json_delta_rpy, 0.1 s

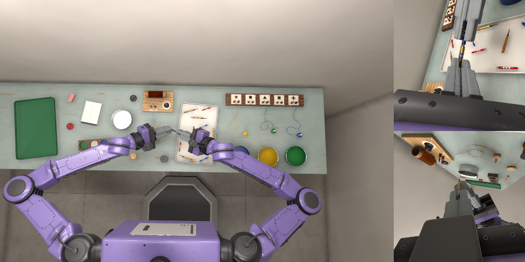R 460 -29 139, 38 78 -51, -91 21 -36, 4. L 475 23 119, 38 -80 -47, -79 -2 -61, 6. Base. Camera 341 -89 1169, 13 -1 -99, 2 -100 1

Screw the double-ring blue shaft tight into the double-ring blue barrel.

{"right": {"rotation": {"roll": -5.4, "pitch": -9.4, "yaw": 6.4}, "grip": 0.21}, "left": {"grip": 0.00}}
